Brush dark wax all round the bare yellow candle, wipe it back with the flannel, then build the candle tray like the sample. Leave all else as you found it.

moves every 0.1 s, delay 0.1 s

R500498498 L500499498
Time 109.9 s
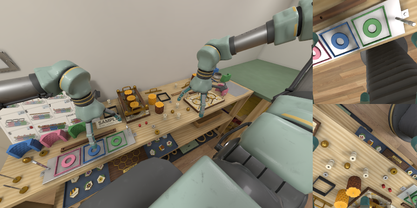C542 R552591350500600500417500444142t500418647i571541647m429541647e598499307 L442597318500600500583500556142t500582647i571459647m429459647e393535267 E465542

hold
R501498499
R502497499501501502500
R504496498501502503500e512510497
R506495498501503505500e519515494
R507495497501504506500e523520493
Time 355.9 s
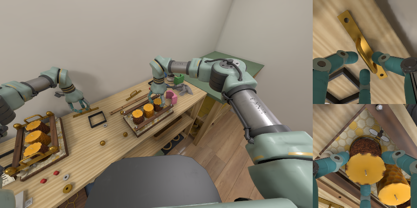C545 R506618370500600500445500417056t500465646i531519646m468520646e561548327 L384630366500600500450500587025t500521646i518490646m482490646e383557296 E496545

hold
hold
hold
Lt500496500i496502500m504502500
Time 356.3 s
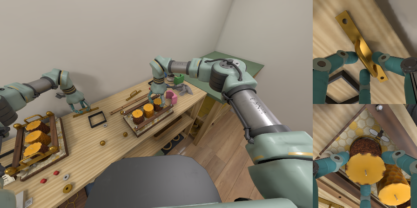C545 R506618370500600500445500417056t500465646i531519646m468520646e561548327 L383631366500600500450500587025t500521646i518490646m482490646e383558296 E496545

hold
Lt500496500i496502500m504502500
Lt500496500i496503500m504503500
Lt500496500i496503500m504503500
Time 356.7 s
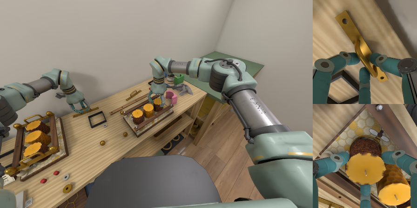C545 R506618370500600500445500417056t500465646i531519646m468520646e561548327 L383631366500600500450500587016t500516646i514492647m486492647e383558296 E496545

Lt500496500i496503500m504503500
Lt500496500i495502500m504502500
Lt500501500i495502500m504502500
Lt500501500i495503500m505503500
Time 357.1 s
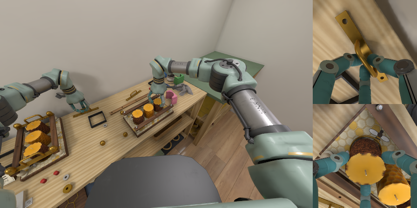C545 R506618370500600500445500417056t500465646i531519646m468520646e561548327 L383631366500600500450500587007t500513647i509494647m490494647e383558296 E496545

Li495504500m505503500
Lt500498500i498502499m502501499
Lt500495498i494503496m505503496
Lt500492497i491505494m508504494
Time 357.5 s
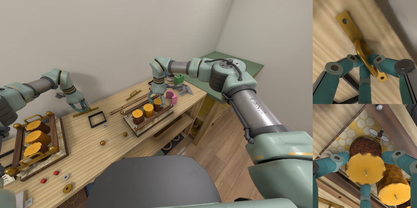C545 R506618370500600500445500417056t500465646i531519646m468520646e561548327 L384631366500600500450500587004t500514647i507496648m493496647e383558296 E496545

hold
Lt500493497m508504495
R501499498
hold
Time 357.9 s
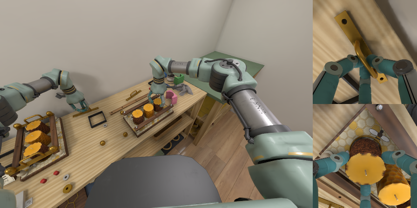C545 R506618370500600500445500417056t500465646i531519646m468520646e561548327 L384631366500600500450500587000t500511646i506497646m494497646e383558296 E496545

Lm508504496
hold
hold
Rt500508498i488495497m512495497 L501490498i491505495
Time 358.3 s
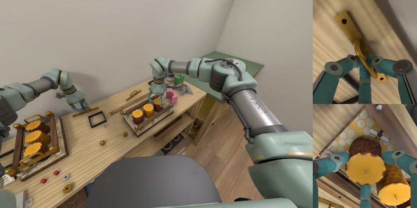C545 R506618370500600500445500417056t500465646i531519646m468520646e561548327 L384631366500600500450500587000t500511646i506497646m494497646e383558296 E496545

Rt500500499i499500500m501500500 L502482498
Rt500498500i501501500m499501500 L502477498
Rt500498500i502501500m498501500 L502477498
R501494499t500497500i503502500m497502500 L501483498
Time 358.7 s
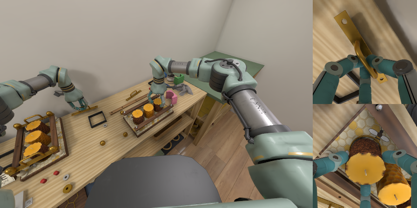C545 R506618370500600500445500417061t500463646i533519647m466521647e561548327 L384626366500600500450500587000t500511646i505497646m494497646e383556296 E496545

R501487499t500495500i504502500m496502500
R501477499t500495500m497501500
R501471499m499500500
R501472498m500499500
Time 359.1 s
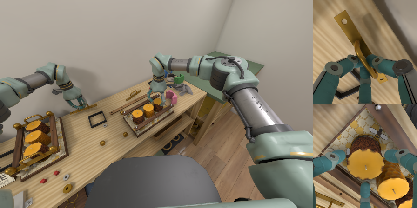C545 R506613370500600500445500417069t500458646i536521647m463522647e561544326 L384624366500600500450500587000t500511646i505497646m494497646e383554295 E496545

R501478498
R501486498
hold
hold
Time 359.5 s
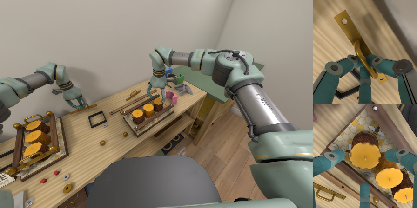C545 R506607370500600500445500417070t500457646i537522647m463522647e561541326 L384623366500600500450500587000t500511646i505497646m494497646e383553295 E496545

hold
hold
R511500501500497500500t500508500i493496500m507496500 L501488499
R522501504500494500500t500511500i490494500m510494500 L501477499
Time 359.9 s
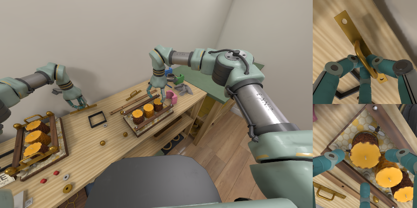C545 R506607370500600500445500417069t500457646i537521647m463522647e561541326 L384623366500600500450500587000t500511646i505497646m494497646e383554295 E496545

R540503509500489500500t500511500i490494500m510494500 L502461499
R556504513500484500500t500511500i490494500m510494500 L504449498
R570506516500479500500t500511500i490494500m510494500 L511439495500498501500
R580507518500476500500t500501500i498498499m503498499 L521437492500496501500
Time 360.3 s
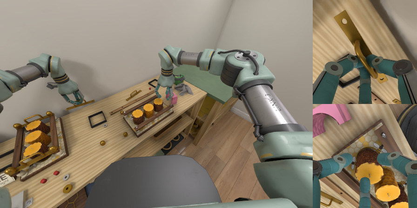C545 R519609374500600500457500410041t500472646i524514647m475515647e569541325 L384611366500600500450500587000t500511646i505497646m494497646e383548295 E496545

R584507520500475500500t500506498i491494496m509494496 L539447486500493501500
R585507520500474500500t500502500i498499500m502499500 L557462482500490500500
R579507519500476500500t500507498i493496498m507496498 L571478477500487500500
R571507516500478500500t500510497i488493495m512493495 L579490475500485500500
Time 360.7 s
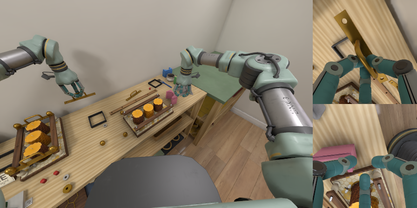C545 R546611380500600500484500401027t500478646i518510645m482510645e583542322 L397595362500600501443499582000t500511646i505498646m494497646e382538292 E496545

R556505513500483500500t500499501i501501501m499501501 L582496474500485500500
R540503508500487500500t500502500i497498499m503498499 L583498474500485500500
R523501504t500495503i506504504m494503504 L583499474500484500500
Rt500503499i496498499m503498499 L583499474500484500500e527508527
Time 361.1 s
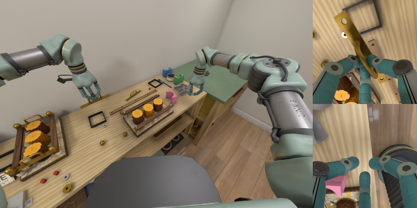C545 R564613385499600499503499400017t500482645i513508644m487508644e590544319 L423594354499600501430498571000t500511646i505498646m494497646e383537294 E496545

Rt500498501i504503502m496503502 L583499474500484500500e533508530
L583499474500484500500
L582499474500484500500
Ri502501501m498501501 L583499473500484499500
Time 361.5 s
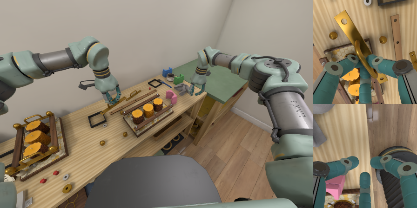C545 R565614385500600500505500400023t500480646i516510646m484510646e591544319 L451594345498600501418498558000t500511646i505498646m494497646e393538302 E496545

L583499473500484499500
L582499473500484500500
L582499474500484500500
L582499474500485500500
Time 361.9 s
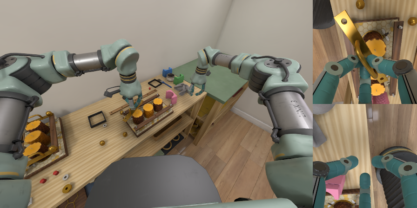C545 R565613385500600500505500400025t500480646i518510647m482510647e590544319 L478594336497600501409497542000t500511646i505498646m494497646e410540313 E496545

L582499474501485500500
L581499474501485500500
L574501476501486499500
L564504479500487499500
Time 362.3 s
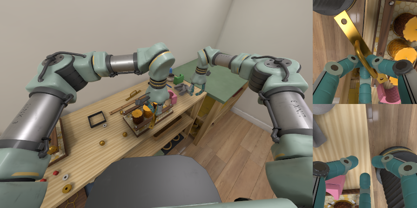C545 R565613385500600500505500400025t500480646i518510647m482510647e590544319 L505594328497600501403497526000t500511646i505498646m494497646e435541320 E496545

L544510485500491499500
L525514490
L510512495
hold
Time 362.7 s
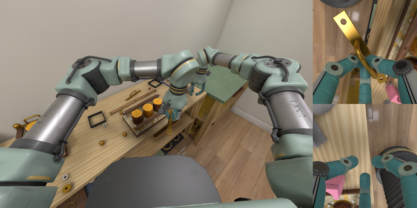C545 R565613385500600500505500400025t500480646i518510647m482510647e590544319 L520598323497600500401497516000t500511646i505498646m494497646e451544321 E496545

hold
hold
R500498498
hold
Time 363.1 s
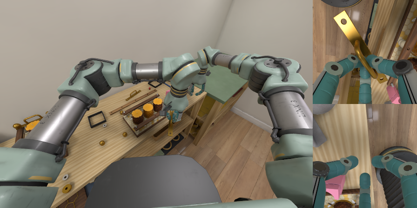C545 R565613385500600500505500400025t500480646i518510647m482510647e590544319 L521599323497600501401497516000t500511646i505498646m494497646e452546321 E496545

hold
L498499499
R498498498 L496499500
R497498498
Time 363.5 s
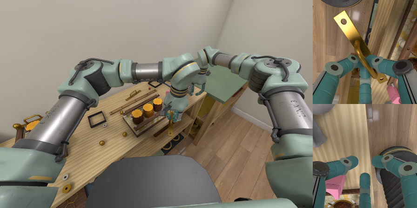C545 R565613385500600500505500400025t500480646i518510647m482510647e590544319 L520599323498600500401497516000t500511646i505498646m494497646e452546321 E496545

hold
hold
hold
hold
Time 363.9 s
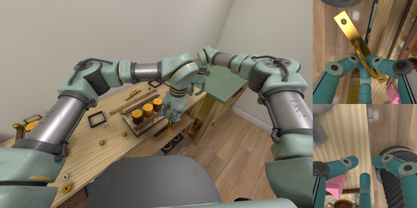C545 R565613385500600500505500400025t500480646i518510647m482510647e590544319 L520599323498600500401497516000t500511646i505498646m494497646e451546321 E496545

B501498505
B503494517
B506488533
L499499500 B509483548
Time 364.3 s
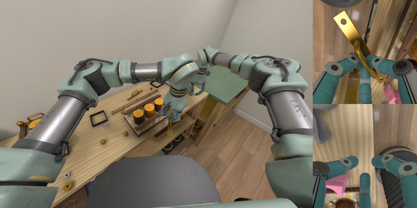C545 R565613385500600500505500400025t500480646i518510647m482510647e591544318 L520599324498600501401498516000t500511646i505498646m494497646e452546322 E496545

B512479559
B513476566
B513475569
B513476568
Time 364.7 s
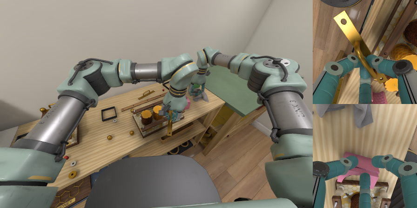C545 R565614385499600499505499400025t500480646i518510647m482510647e590544316 L520600324497600500401497516000t500511646i505498646m494497646e452546321 E496545

B512478561
B510482551
B507487537
B504493521
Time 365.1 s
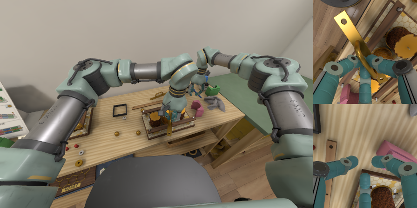C546 R564614385500600499505499400025t500480646i518510647m482510647e590544317 L519599323497600500401497516000t500511646i505498646m494497646e451546321 E496545

B501497510
B500495514
B500488529
R500499499 B501481545
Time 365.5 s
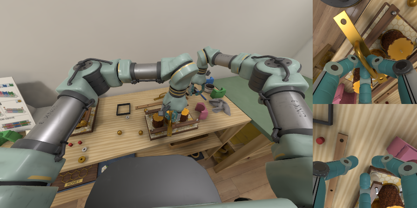C545 R565613385500600500505500400025t500480646i518510647m482510647e591544318 L520599323498600501401498516000t500511646i505498646m494497646e452546322 E496545

B502476557
B503473565
B503472569
B502473567
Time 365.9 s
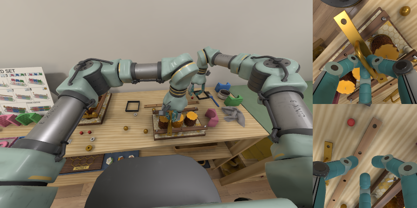C545 R565613385499600500505500400025t500480646i518510647m482510647e590544317 L520599324497600500401497516000t500511646i505498646m494497646e452546322 E496545

B502475562
B501479552
B501485539
B500491523
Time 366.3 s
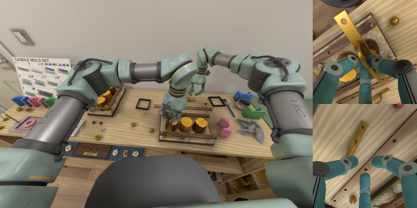C545 R564613385500600499505499400025t500480646i518510647m482510647e590544318 L519599323498600500401497516000t500511646i505498646m494497646e451546322 E496545

hold
hold
hold
hold
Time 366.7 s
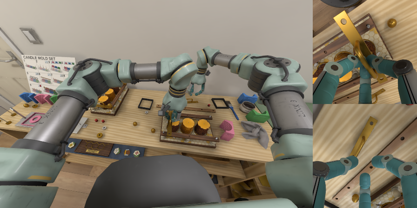C545 R564613385500600500505500400025t500480646i518510647m482510647e590544319 L519599323498600500401498516000t500511646i505498646m494497646e451546321 E496545

hold
R497508500 L496504506
R494518501500499500500 L491511513501499501500
R490531503 L486520523502498501500
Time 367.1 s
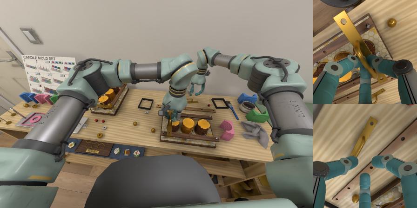C545 R564616385500600500505500400025t500480646i518510647m482510647e589546320 L519601325497600501401497516000t500511646i505498646m494497646e450547321 E496545

R489539504501498499500 L483525527502498501500
R492538503 L487525522502498501500
R495531501 L492522512
R499518499 L497516503
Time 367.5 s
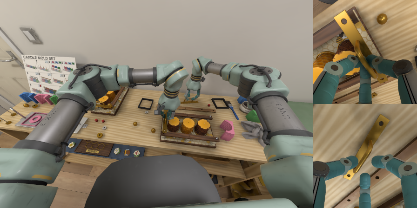C545 R562627387500600500506500400025t500480646i518510647m482510647e586552321 L515608332496600502401496514000t500511646i505498646m494497646e448550321 E496545

R500508497 L499511499
L499506498
R499499498500500500500
hold
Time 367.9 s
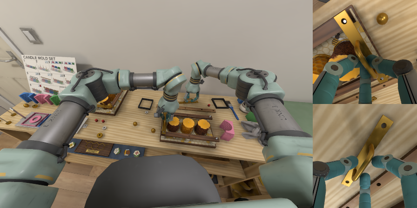C545 R562631387500600500507500400025t500480646i518510647m482510647e585555322 L515613333496600503401495514000t500511646i505498646m494497646e447554322 E496545

hold
hold
hold
Rt500504500i496497500m504497500 L499503499
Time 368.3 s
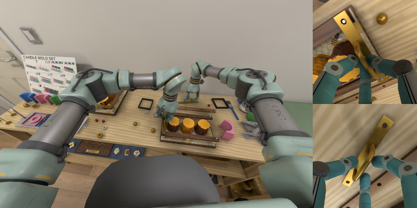C545 R562631387500600500507500400025t500480646i518510647m482510647e585555322 L515613333496600503401495513000t500511646i505498646m494497646e447554321 E496545

L499506499
Rt500504500i496497500m504497500 L499506499
Rt500504500i495497500m505498500
Rt500504500i495498500m505498500
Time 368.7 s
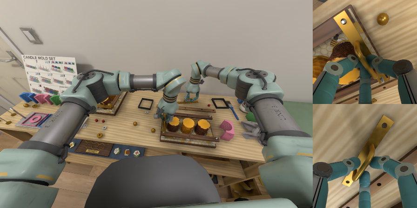C545 R562631387500600500507500400014t500485646i513507647m487507647e585555322 L515615333496600503401495513000t500511646i505498646m494497646e447555321 E496545

Rt500504500i495498500m505498500
Rt500504501i495497500m505497500
Rt500499500i495497500m505497500
R499494497i495496499m505496499 L499499498t500496498i494503496m506503496
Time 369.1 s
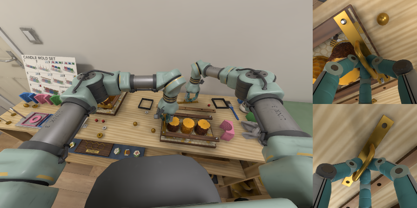C545 R562631387500600500507500400006t500487647i509506647m491506647e585555322 L515615333496600503401495513000t500510646i505498646m494497646e447555321 E496545

R499486498t500504498i497497498m503498498 Lt500504500i503498499m498497499
R499472498t500509497i493496495m506496495 Lt500512500i513492500m488492500
R499458498t500511496i492495494m508496494 Lt500514501i516490501m485490501
R499445497 Li513492501
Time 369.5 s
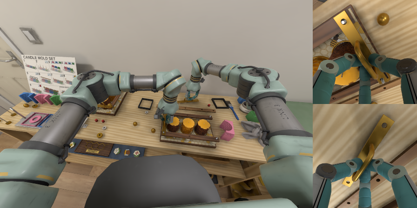C545 R561626387500600500507500400001t500488647i506504646m494504646e585553321 L515615333496600503401495513014t500518646i512494646m488493645e447555321 E496545

R500438495500502500500
R501437487500508500500t500506497i493496496m507496496 L499499499
R503440474500517500500
R505451459500528500500 L500494499
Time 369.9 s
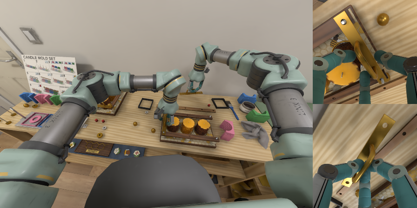C545 R562607385500600500502500400000t500490646i506503646m494503646e588542320 L515615333496600503401495513034t500525647i522488647m478487647e447555321 E496545

R507466445499538500500 L500485499
R508480436499544500500 L500473499
R508490432499547500500 L499464499
R508495432499549500500 L488464500
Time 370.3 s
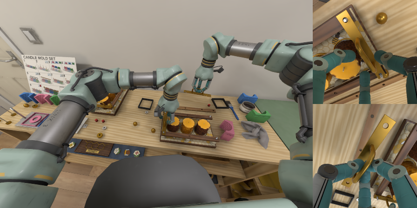C545 R564596368500600500461500408000t500490646i506503646m494503646e602533310 L515610333496600503401495513034t500525647i522488647m478487647e448553322 E496545

R507498432499549500500 L469475503499499499500
R507498432499549500500 L447491507499498498500
R507499432499549500500 L431507510499498498500
R507499432499549500500 L422518511499498498500
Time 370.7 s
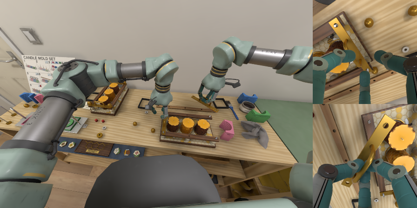C545 R567595343500600500414500449000t500490646i506503646m494503646e619535296 L501604336497600502401497512034t500525647i522488647m478487647e433548321 E496545

R508499432499549499500 L419523510498498498500
R508503436499545499500 L425527509498498498500
R507511445500539500500 L437532508499498499500
R505518459499529500500 L455535505
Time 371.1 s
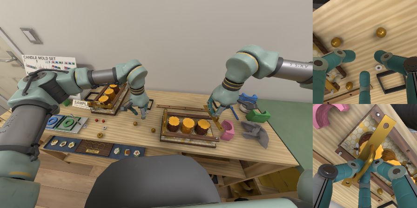C545 R569596324501600500400501493000t500490646i506503646m494503646e628538288 L479611339500600500400500510034t500525647i522488647m478487647e415552317 E496545

R503521476499518500500 L475532503500499500500
R501518490 L489524500
hold
R499504498
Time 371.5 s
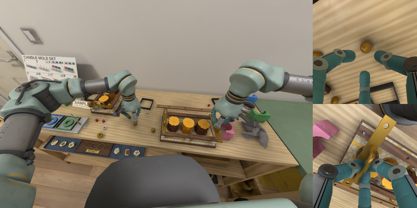C545 R571603316501600499401501514000t500490646i506503646m494503646e632543283 L470621341500600500400500509034t500525647i522488647m478487647e406559313 E496545

L499500499
hold
hold
hold
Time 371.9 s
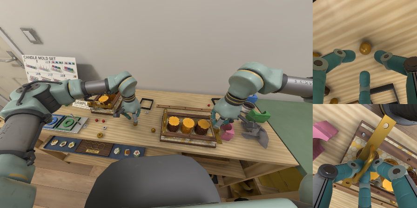C545 R570604316501600499401501514000t500490646i506503646m494503646e632544283 L470622341500600500400500509034t500525647i522488647m478487647e406560313 E496545

hold
R499498500
R499498500
hold
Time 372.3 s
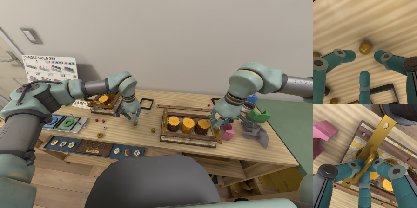C545 R570604316500600499401501514000t500490646i506503646m494503646e632544283 L470622341500600500400500509034t500525647i522488647m478487647e406560313 E496545

hold
R503502505501500500500 L499505499
R508506512502500499500 L499511499
R513512519503499499500 L499520499
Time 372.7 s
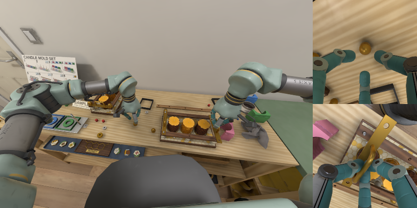C545 R572605318501600500401501514000t500490646i506503646m494503646e632544283 L470624341500600500400500509034t500525647i522488647m478487647e406561313 E496545

R514516522503499499500e501504500 L500524499
R511517516 L499524499
R506514509502500499500 L499520499
R501511502 L499512499
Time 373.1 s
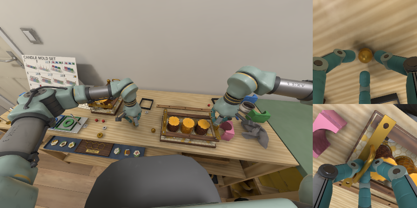C545 R575610324501600502401501513000t500490646i506503646m494503646e632546283 L470631341500600500400500509034t500525647i522488647m478487647e406565312 E496545

R499508499
R499505498
hold
hold
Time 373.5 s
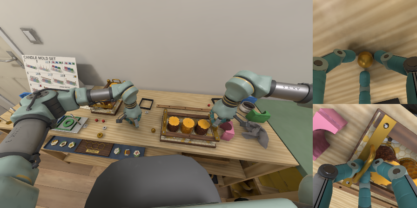C545 R576613324502600503401502513000t500490646i506503646m494503646e632547283 L470633341500600500400500509034t500525647i522488647m478487647e407567312 E496545

hold
hold
Lt500494500i495502500m505503500
hold
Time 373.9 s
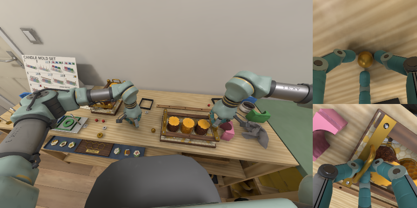C545 R576613324502600503401502513000t500490646i506503646m494503646e632547283 L470633341500600500400500509034t500525647i522488647m478487647e407567312 E496545

Lt500494500i495503500
Lt500494500i495503500m505503500
Lt500494500i495503500m505503500
Lt500500499i500501500m505503500
